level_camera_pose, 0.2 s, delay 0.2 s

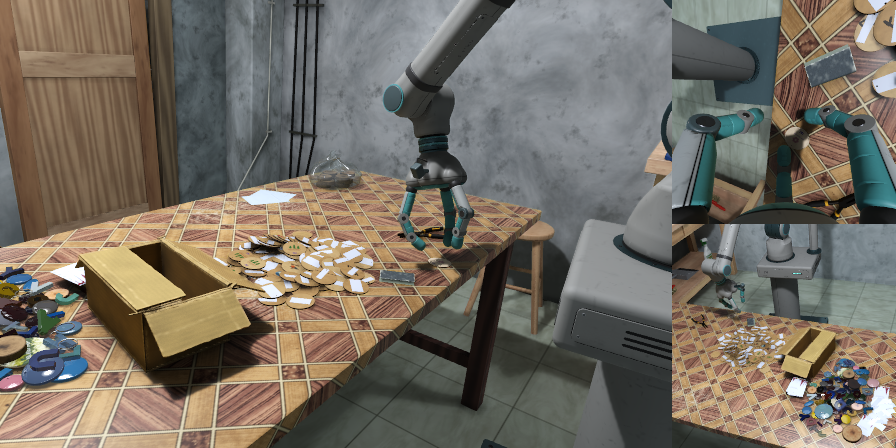R 239 344 936, 15 94 -30, -47 33 82, 65, tips 0 -43 179, 37 21 179, -36 21 179. Camera 412, 2 33 95, 100 -7 0
R560586484515594470453533582065t500500500i500500500m500500500

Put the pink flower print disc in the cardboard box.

R563589492514594469462534586065t500500501
